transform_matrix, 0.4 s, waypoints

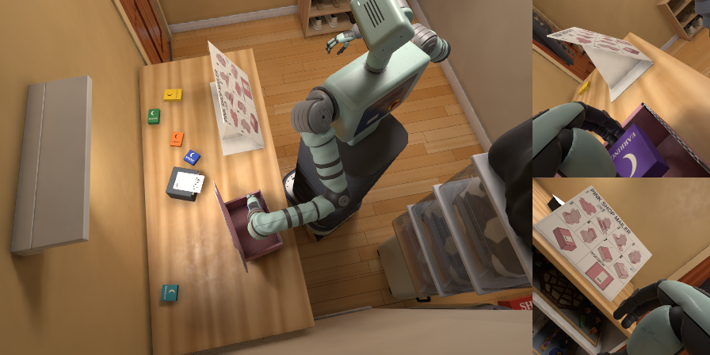R 327 -207 171, 17 31 -94, 46 82 35, 39, tips 13 14 104, 18 65 105, 3 65 105. L -30 499 96, 12 -3 -99, -96 24 -13, 50, tips 13 -7 104, 18 -70 105, 4 -70 105. Base. Camera -366 658 1300, 32 -21 -93, -60 -80 -2
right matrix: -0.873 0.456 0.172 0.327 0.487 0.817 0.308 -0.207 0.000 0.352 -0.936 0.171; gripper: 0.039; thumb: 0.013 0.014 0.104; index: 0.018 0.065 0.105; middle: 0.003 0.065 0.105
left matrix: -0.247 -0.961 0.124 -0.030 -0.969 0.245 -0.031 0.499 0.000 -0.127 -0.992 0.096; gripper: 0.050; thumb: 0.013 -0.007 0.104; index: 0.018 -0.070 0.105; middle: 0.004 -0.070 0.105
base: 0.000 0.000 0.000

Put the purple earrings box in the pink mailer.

right matrix: -0.873 0.456 0.171 0.328 0.487 0.817 0.308 -0.207 0.001 0.352 -0.936 0.171
left matrix: -0.243 -0.963 0.120 -0.029 -0.970 0.242 -0.029 0.498 -0.001 -0.123 -0.992 0.032; gripper: 0.035; thumb: 0.013 -0.017 0.104; index: 0.018 -0.063 0.105; middle: 0.004 -0.066 0.105
